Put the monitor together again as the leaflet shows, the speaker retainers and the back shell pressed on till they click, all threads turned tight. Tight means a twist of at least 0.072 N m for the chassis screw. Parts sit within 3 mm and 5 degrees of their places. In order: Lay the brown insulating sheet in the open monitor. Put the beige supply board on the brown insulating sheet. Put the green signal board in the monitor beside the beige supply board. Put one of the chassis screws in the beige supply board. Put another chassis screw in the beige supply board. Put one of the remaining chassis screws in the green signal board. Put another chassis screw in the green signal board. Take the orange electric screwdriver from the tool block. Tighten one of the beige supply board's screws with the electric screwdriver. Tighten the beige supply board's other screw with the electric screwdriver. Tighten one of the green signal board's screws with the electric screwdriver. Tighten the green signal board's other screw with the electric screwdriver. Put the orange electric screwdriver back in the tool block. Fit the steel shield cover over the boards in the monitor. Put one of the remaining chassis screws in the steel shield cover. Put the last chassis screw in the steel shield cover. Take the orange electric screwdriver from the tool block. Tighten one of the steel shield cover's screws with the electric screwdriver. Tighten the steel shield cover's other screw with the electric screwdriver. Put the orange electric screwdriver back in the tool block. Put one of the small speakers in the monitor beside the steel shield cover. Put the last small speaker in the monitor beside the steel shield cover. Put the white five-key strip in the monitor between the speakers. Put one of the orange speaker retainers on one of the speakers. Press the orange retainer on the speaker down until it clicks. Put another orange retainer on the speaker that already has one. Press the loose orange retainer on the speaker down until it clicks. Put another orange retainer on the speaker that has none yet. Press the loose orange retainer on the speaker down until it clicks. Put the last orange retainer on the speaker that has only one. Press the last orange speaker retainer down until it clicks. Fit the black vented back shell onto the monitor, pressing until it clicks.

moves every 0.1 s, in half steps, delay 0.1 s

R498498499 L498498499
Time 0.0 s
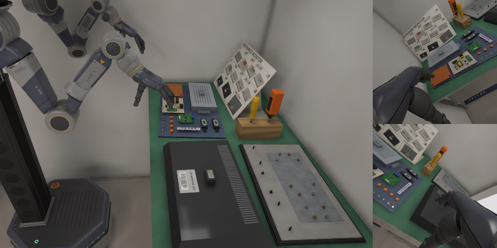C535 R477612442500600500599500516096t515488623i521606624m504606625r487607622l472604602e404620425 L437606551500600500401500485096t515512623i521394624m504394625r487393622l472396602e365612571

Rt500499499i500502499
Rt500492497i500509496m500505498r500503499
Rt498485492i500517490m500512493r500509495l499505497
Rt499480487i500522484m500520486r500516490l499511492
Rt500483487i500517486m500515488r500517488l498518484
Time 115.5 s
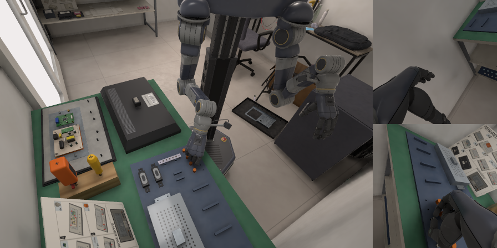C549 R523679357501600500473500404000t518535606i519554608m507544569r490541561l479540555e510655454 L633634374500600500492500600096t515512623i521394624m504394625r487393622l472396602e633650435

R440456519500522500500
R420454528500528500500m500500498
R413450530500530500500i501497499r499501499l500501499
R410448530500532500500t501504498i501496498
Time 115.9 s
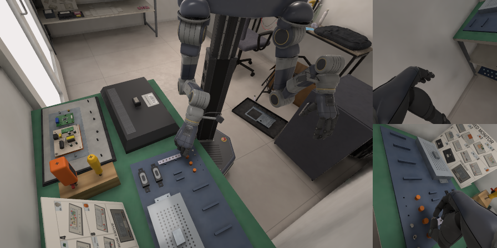C549 R510670362501600500457500410000t517535606i519554608m507544567r490541560l479540554e510655454 L633634374500600500492500600096t515512623i521394624m504394625r487393622l472396602e633650435

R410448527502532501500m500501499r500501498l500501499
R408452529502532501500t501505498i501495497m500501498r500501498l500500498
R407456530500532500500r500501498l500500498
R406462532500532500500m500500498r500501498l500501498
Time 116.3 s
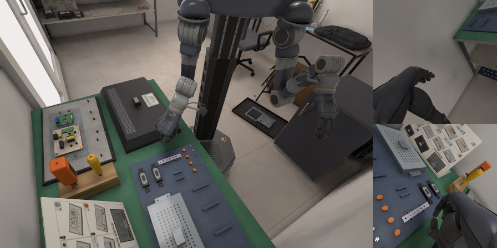C549 R490659368501600500437500422000t518535606i519554608m507545565r490542558l478541553e510655451 L633634374500600500492500600096t515512623i521394624m504394625r487393622l472396602e633650435

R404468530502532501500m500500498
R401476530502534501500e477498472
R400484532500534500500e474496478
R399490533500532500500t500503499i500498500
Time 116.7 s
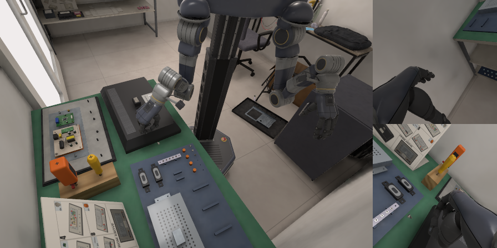C549 R469653374501600500420501441000t518538605i520551606m507545563r490543556l478542551e507655444 L633634374500600500492500600096t515512623i521394624m504394625r487393622l472396602e633650435

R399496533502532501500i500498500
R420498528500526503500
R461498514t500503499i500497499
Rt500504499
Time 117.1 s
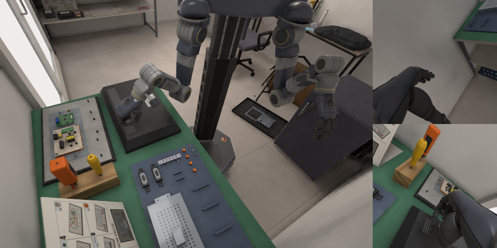C549 R450652380501600500409500458000t518539605i520550607m507545563r490543556l478542551e502654440 L633634374500600500492500600096t515512623i521394624m504394625r487393622l472396602e633650436

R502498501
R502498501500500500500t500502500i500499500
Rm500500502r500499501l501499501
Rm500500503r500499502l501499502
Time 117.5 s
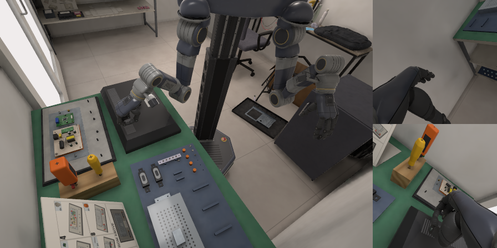C549 R450652380500600500409500458000t518539606i519551607m507545563r490543556l478542551e502654440 L633634374500600500492500600096t515512623i521394624m504394625r487393622l472396602e633650436

R500500503i500498499m499499504r500499503l501499503
R502500501m499500502l501500501
R513502498500498500500t500499500i500502500m500500502r500500502l501499502
R529506491500496500500t500494500i499509500m500501504r500498503l501498503
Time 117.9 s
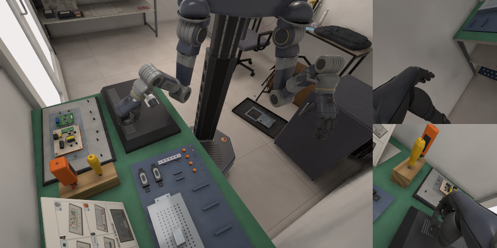C549 R450652380500600500409500458000t518539606i519551608m506544566r490542559l479541553e502654440 L633634374500600500492500600096t515512623i521394624m504394625r487393622l472396602e633650436

R550512483500492500500t500491500i498513500m500500505r500499503l500499503
R568518474500490500500t500492501m500501504
R582522468500488500500t500495500i499506500m500500502r500500502l500500502
R587524467500488500500t500498500m500500502r500500502
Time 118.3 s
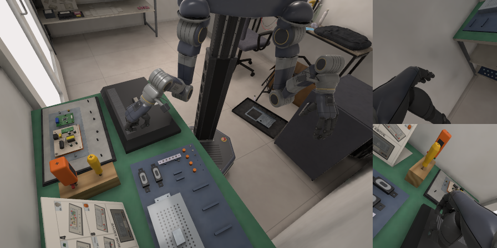C549 R462655375500600500412500452009t518531606i518563608m506545571r490541562l479540557e505655443 L633634374500600500492500600096t515512623i521394624m504394625r487393622l472396602e633650436

R589524466500488500500i500501500r500500502l500500502
R590524464498486499500r500500502l500500502
R590524464498486499500m500499501
R589524466500486500500
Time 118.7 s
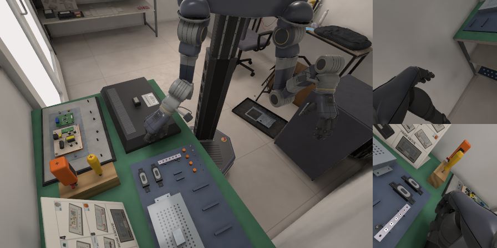C549 R482661367500600500417500444010t518530606i518565608m506544573r490541565l479539559e508655446 L633634374500600500492500600096t515512623i521394624m504394625r487393622l472396602e633650436

R583522469500488500500m500499501r500500501
R573520474498490499500
R548522481498492499500
R524522491
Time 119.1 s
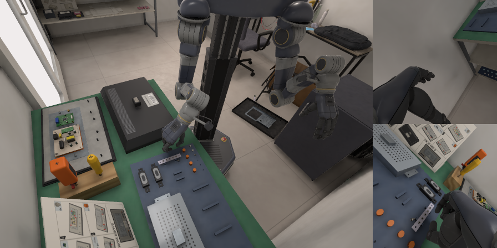C549 R499666361500600500422500437010t518529606i518565608m506543574r490541566l479539560e507655444 L633634374500600500492500600096t515512623i521394624m504394625r487393622l472396602e633650436

R508514499
hold
hold
hold
R497498500500494500500t499496500i499504500
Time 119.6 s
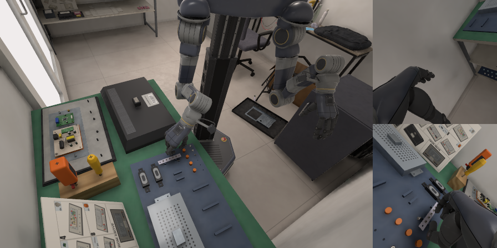C549 R501668360500600500423500436010t518529606i518565608m506543574r490541566l479539560e507655445 L633634374500600500492500600096t515512623i521394624m504394625r487393622l472396602e633650436

R497498500500486500500
R494498500500478500500
R493498499500470500500i500501500
R493496499500466500500
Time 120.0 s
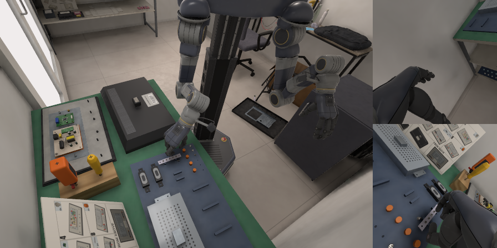C549 R500668359500600500429500429015t517526606i517568608m506543574r490541566l479539560e508655446 L633634374500600500492500600096t515512623i521394624m504394625r487393622l472396602e633650436

R493496499500464500500
R491496498499462502500
R491498498499462502500
R493498499498464499500
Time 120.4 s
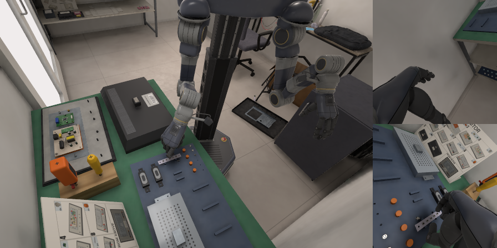C549 R498668359500600500451500413016t517526606i517569608m506543574r490541566l479539560e509655450 L633634374500600500492500600096t515512623i521394624m504394625r487393622l472396602e633650436

R490496499498464499500
R491496498500462500500
R491496498500462500500
R493498499500462500500
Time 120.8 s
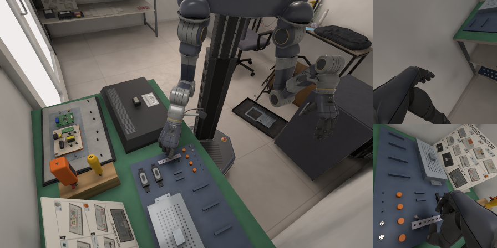C549 R497667358500600500477500403016t517526606i517569608m506543574r490541566l479539560e510655450 L633634374500600500492500600096t515512623i521394624m504394625r487393622l472396602e633650436

R493498499500462500500
R491498498500462500500
R491496498500464500500
R493498499500464500500
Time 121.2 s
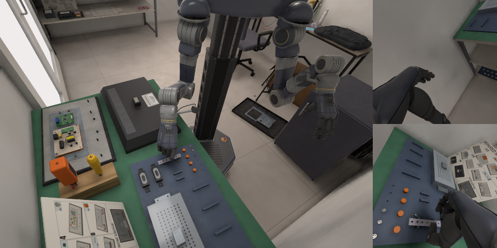C549 R495667357500600500506500400016t517526606i517569608m506543574r490541566l479539560e508655447 L633634374500600500492500600096t515512623i521394624m504394625r487393622l472396602e633650436

R492498501500464500500
R493500499500466500500
R493504499500472500500
R497514500500480500500
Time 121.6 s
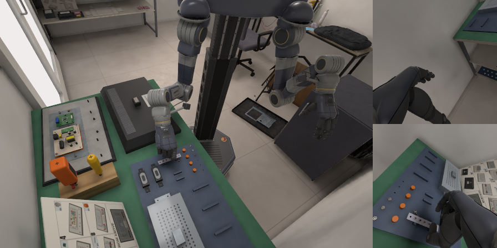C549 R494667356500600500532500405016t517526606i517569608m506543574r490541566l479539560e505654442 L633634374500600500492500600096t515512623i521394624m504394625r487393622l472396602e633650436

R499520502500488500500
R499514502
hold
hold
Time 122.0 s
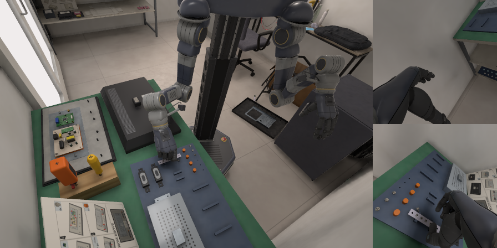C549 R493670356500600500542500409016t517526606i517569608m506543574r490541566l479539560e504654441 L633634374500600500492500600096t515512623i521394624m504394625r487393622l472396602e633650436

hold
hold
hold
R502498501
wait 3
R500514503
R500530503
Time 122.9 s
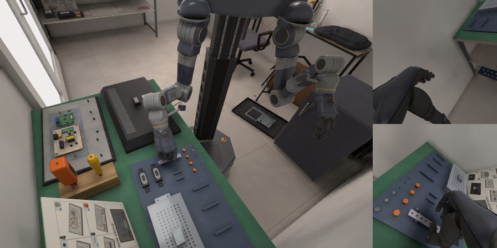C549 R493670356500600500542500409016t517526606i517569608m506543574r490541566l479539560e504654441 L633634374500600500492500600096t515512623i521394624m504394625r487393622l472396602e633650436

R499536502
R499536502498498499500
R500534503
R500528503
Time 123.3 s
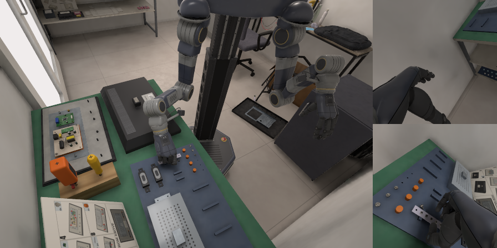C549 R493678356500600500543500410016t517526606i517569608m506543574r490541566l479539560e506655444 L633634374500600500492500600096t515512623i521394624m504394625r487393622l472396602e633650436

R499514502
hold
hold
Rt501504500i501496500
Rt501505500i501495500
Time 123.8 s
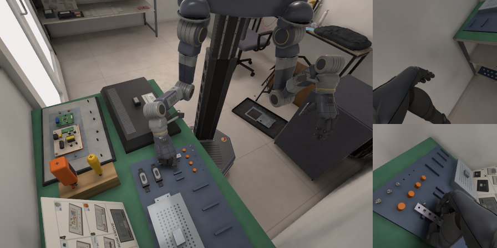C549 R493681356500600500543500410015t517526606i517568608m506543574r490541566l479539560e507655445 L633634374500600500492500600096t515512623i521394624m504394625r487393622l472396602e633650436

hold
R502500501i500495500
Ri500495500
Rt500501500i500495500
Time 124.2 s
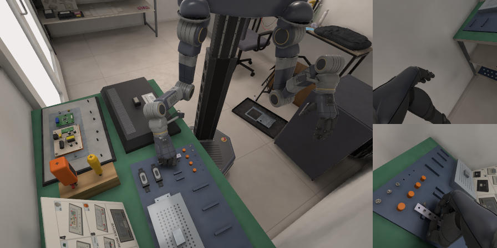C549 R493681356500600500543500409007t518531606i518562608m506543574r490541566l479539560e507655445 L633634374500600500492500600096t515512623i521394624m504394625r487393622l472396602e633650436

Rt500502500i501495500
Rt500504500i501495500
Rt500500499i500499499
Rt500503498i500497497m500500498r500500498l500500498
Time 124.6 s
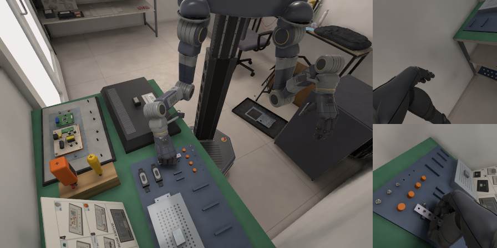C549 R493681356500600500543500409005t518532607i519559609m506543574r490541566l479539560e507655445 L633634374500600500492500600096t515512623i521394624m504394625r487393622l472396602e633650436

Rm500500497r500500497
Rt501504498i501496498m500500497l501500497
Rt500503499i501495498m500500497r500500497
Rm500500497r500500497l501501498
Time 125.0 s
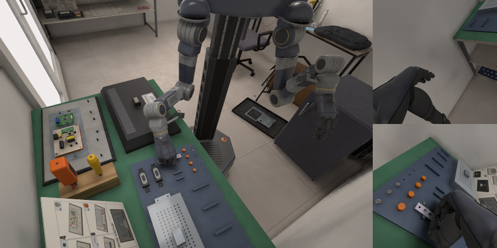C549 R493681356500600500543500410004t518533606i518559608m507543571r490540563l479539557e507655445 L633634374500600500492500600096t515512623i521394624m504394625r487393622l472396602e633650436

Rm500500497l500500498
R499498502m500500497r500500497l500500498
R496496502500502500500
R490494502m500500497r500501498l500501498
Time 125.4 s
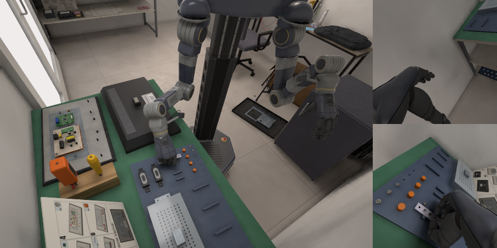C549 R493681356500600500542500409004t518533607i518559608m507543567r491540560l479540555e507655445 L633634374500600500492500600096t515512623i521394624m504394625r487393622l472396602e633650436

R486494501
R483498501
R485502502m500501499r499501499l500501499
R490504502i501496498
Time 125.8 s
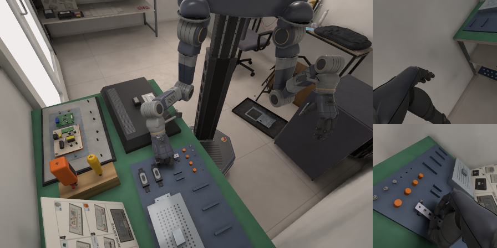C549 R490681356500600500542500409004t518532607i518559608m507543565r491541559l479541553e506655444 L633634374500600500492500600096t515512623i521394624m504394625r487393622l472396602e633650436

R496502502t500501499i500499499r500500499
Rt500499500i500501500m500499501r501499501l500499501
Rt500497500i500502500
Rt500496501i500504500
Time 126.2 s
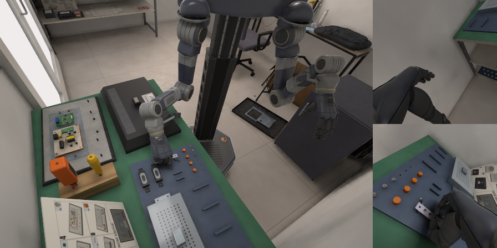C549 R489681356500600500542500409005t518532607i518559608m507544565r491541558l478541553e506655444 L633634374500600500492500600096t515512623i521394624m504394625r487393622l472396602e633650436

Rt500495500i499505500
Ri499507500m500500504r499500502l500500502
Rt499498500m500500506r499499504l500500503
Rt499499500m500500506l500500503
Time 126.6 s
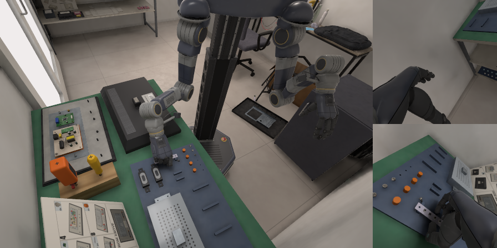C549 R489681356500600500542500409013t518527607i518566608m507543567r490541560l478540554e506655444 L633634374500600500492500600096t515512623i521394624m504394625r487393622l472396602e633650436

Rm500501505r500500504l500500503
R500498503r500500502
R500490503r500500502
R500478503r500500502l501500501
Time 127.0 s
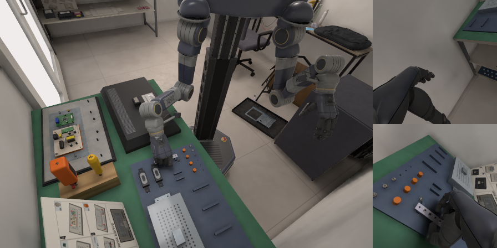C549 R489681356500600500542500409015t517526607i517568608m507544573r490540564l478540558e506655444 L633634374500600500492500600096t515512623i521394624m504394625r487393622l472396602e633650436

R500466500
R500460500m500500501
R499462502l500499501e482498490
R500472503
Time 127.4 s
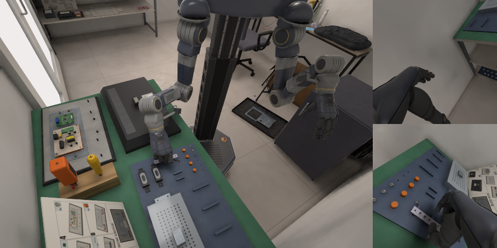C549 R489674356500600500542500409015t517526607i517568608m507544574r490540566l479540559e505654442 L633634374500600500492500600096t515512623i521394624m504394625r487393622l472396602e633650436

hold
R502496501
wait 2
Lm500501500
Li498500500m500515500r500508501l500501501
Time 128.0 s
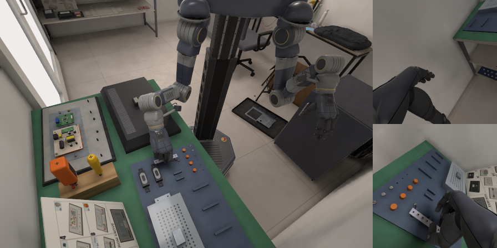C549 R489671356500600500542500409015t517526607i517568608m507544574r490540566l478539559e503654441 L633634374500600500492500600096t515512623i521394624m504394625r487393622l472396602e633650436

Li496500500m500547485r500538496l502520507
Li495500500m501555465r502563471l505552498
Lm502543453r502554450l507563471
Li498500500m502518464r502527451l505542452
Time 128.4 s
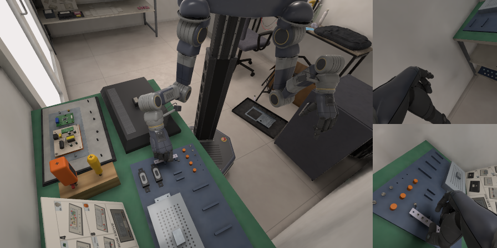C549 R489671356500600500542500409015t517526607i517568608m507544574r490540566l478539559e503654441 L633634374500600500492500600077t515512623i517395624m505446602r488446607l475434607e633650436

Lr501505472
Lm501501494l500500482
hold
R502492501497502500500 Lr500500499l501500498
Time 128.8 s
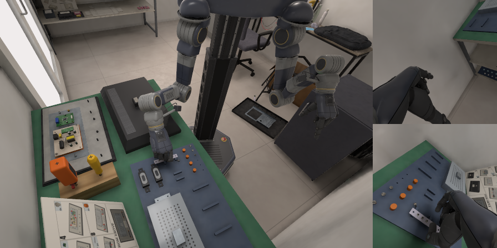C549 R489671356500600500542500409015t517526607i517568608m507544574r490540566l478539559e503654441 L633634374500600500492500600072t515512623i516395624m506456575r490460567l478461561e633650436

R505482497494504500500 Lr500500499
R511470494487506499500
R519454490480510498500
R523442486474514496500
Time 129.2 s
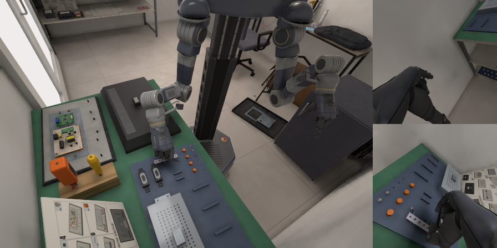C549 R491667355500600493538493408015t517526607i517568608m507544574r490540566l478539559e504654442 L633634374500600500492500600072t515512623i516394624m507456574r490460566l479461560e633650436

R527436484471516493500
R527434484471516493500
R527434484470516492500
R526432483470516492500
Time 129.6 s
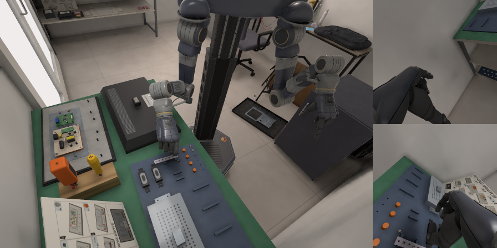C549 R497653350502596472527472408015t517526607i517568608m507544574r490540566l478539559e507655445 L633634374500600500492500600072t515512623i516394624m507456574r490460566l479461560e633650436

R526434483470516492500
R526438483471516491500
R524442484474514490500
R521452489478510491500
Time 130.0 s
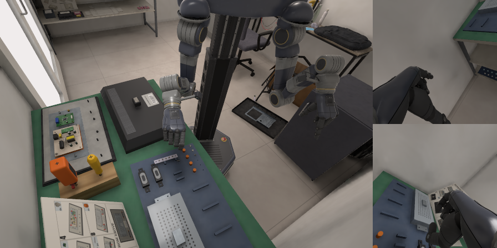C549 R502638345504587452513452413015t517526607i517568608m507544574r490540566l478539559e510655449 L633634374500600500492500600072t515512623i516394624m507456574r490460566l479461560e633650436

R514466493484506494500
R507480495490504496500
hold
hold
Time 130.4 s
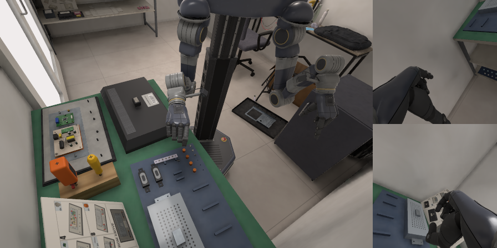C549 R505632343505582443507443418015t517526607i517568608m507544574r490540566l478539559e510655450 L633634374500600500492500600072t515512623i516394624m507456574r490460566l479461560e633650436

hold
hold
hold
R497500503
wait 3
B500500496
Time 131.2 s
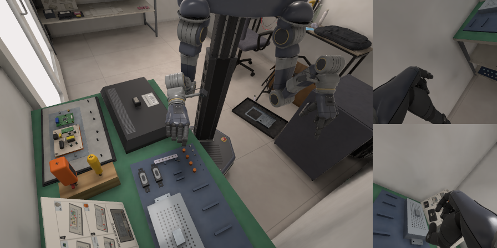C549 R505632343505582443507443418015t517526607i517568608m507544574r490540566l478539559e510655450 L633634374500600500492500600072t515512623i516394624m507456574r490460566l479461560e633650436

B499499483
B498498465
B497498450
B497498441
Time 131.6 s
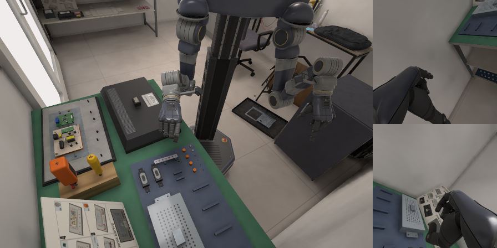C549 R495632348500582443501443418015t517526607i517568608m507544574r490540566l478539559e509655454 L626634370500600500499500600072t515512623i516394624m507456574r490460566l479461560e630650432

B497497438
B497497441
B497498450
B498499465
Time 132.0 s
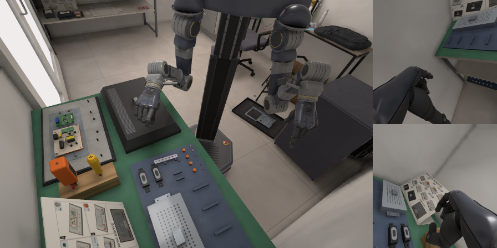C549 R472632363490582443487443419015t517526607i517568608m507544574r490540566l478539559e505655465 L605634361500600500517500599072t515512623i516394624m507456574r490460566l479461560e620650422

B499499483
hold
hold
hold
